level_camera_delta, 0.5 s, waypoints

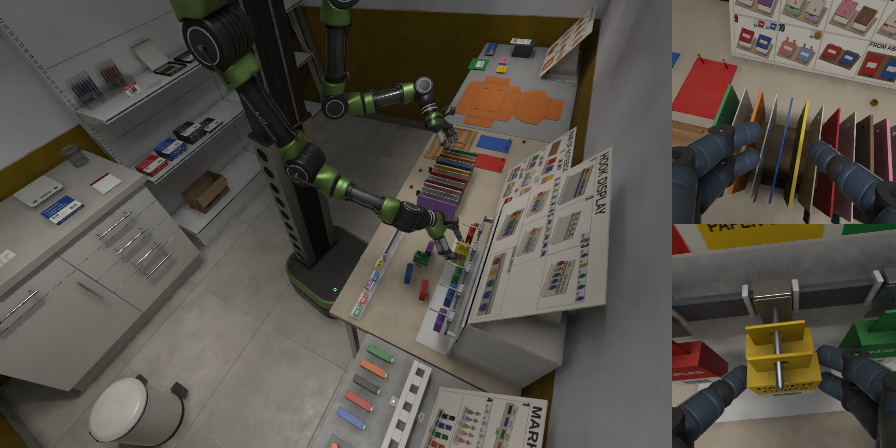R 301 865 569, 61 71 -36, -51 0 -86, 48, tips 0 -33 145, 12 32 147, -12 32 147. L 370 781 1017, 60 77 -24, -37 0 -93, 36, tips 0 27 145, 12 -26 147, -12 -26 147. Base. Camera 996, -9 77 63, 99 12 0

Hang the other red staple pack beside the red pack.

R500500500500500500515t500493500i500507500m500507500 L500500500500500500501t500500500i500500500m500500500 B500500500
